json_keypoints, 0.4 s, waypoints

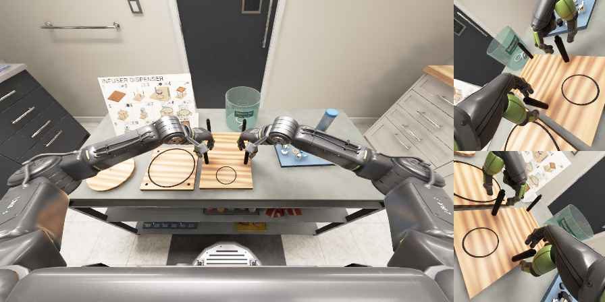R 485 -82 111, 1 1 -100, 82 58 1, 38, tips 16 20 124, 24 73 125, 6 73 125, -10 41 64, -21 39 58. L 487 91 111, 2 3 -100, -82 57 0, 38, tips 15 -20 124, 23 -73 125, 6 -73 125, -10 -41 65, -22 -40 58. Base. Head 0 52. Camera 100 0 602, 62 0 -78, 0 -100 0
{"right": {"points": [484.5, -83.6, 231.0, 461.9, -98.8, 110.6, 508.9, -65.4, 111.4], "thumb": [15.5, 20.4, 124.5], "index": [23.8, 73.2, 125.2], "middle": [6.5, 73.1, 124.9], "ring": [-10.1, 40.8, 63.8], "little": [-21.4, 39.4, 57.7]}, "left": {"points": [484.9, 87.5, 231.0, 463.6, 107.3, 111.0, 511.3, 73.9, 111.1], "thumb": [14.9, -20.0, 124.3], "index": [23.3, -73.3, 125.3], "middle": [6.4, -73.1, 125.3], "ring": [-9.8, -40.5, 65.2], "little": [-21.7, -39.7, 58.2]}, "base": [0.0, 0.0, 0.000], "head": [0.001, 0.899]}

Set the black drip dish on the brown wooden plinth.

{"right": {"points": [491.4, -78.9, 292.6, 467.8, -92.1, 172.2, 517.4, -62.8, 173.0], "thumb": [15.4, 20.7, 124.5], "index": [23.8, 73.3, 125.1], "middle": [6.4, 73.1, 124.8], "ring": [-10.1, 40.8, 65.1], "little": [-21.4, 39.4, 59.5]}, "left": {"points": [482.0, 93.8, 288.4, 460.8, 114.3, 168.5, 508.4, 80.7, 168.5], "thumb": [14.8, -19.8, 124.2], "index": [23.3, -73.2, 125.3], "middle": [6.3, -73.6, 124.9], "ring": [-9.8, -40.6, 65.4], "little": [-20.9, -38.7, 59.7]}, "base": [0.0, -0.2, 0.000], "head": [0.000, 0.898]}
